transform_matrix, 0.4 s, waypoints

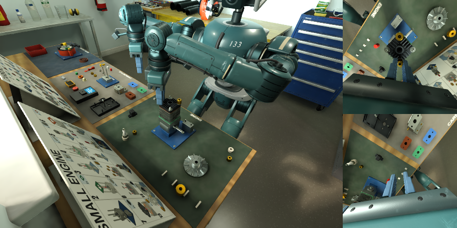R 372 -233 186, 0 0 -100, -73 -69 0, 20. L 461 -18 177, 0 0 -100, 87 49 0, 14. Base. Camera 791 319 528, -56 -49 -67, -67 74 2
right matrix: 0.686 -0.728 -0.003 0.372 -0.728 -0.686 0.004 -0.233 -0.005 0.000 -1.000 0.186; gripper: 0.020
left matrix: -0.494 0.870 -0.002 0.461 0.870 0.494 0.002 -0.018 0.003 -0.001 -1.000 0.177; gripper: 0.014
base: 0.000 0.000 0.000

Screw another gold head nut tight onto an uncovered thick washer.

right matrix: 0.691 -0.723 -0.003 0.372 -0.723 -0.691 0.004 -0.233 -0.005 -0.001 -1.000 0.186; gripper: 0.027
left matrix: -0.502 0.865 -0.002 0.461 0.865 0.502 0.001 -0.018 0.002 -0.001 -1.000 0.185; gripper: 0.025
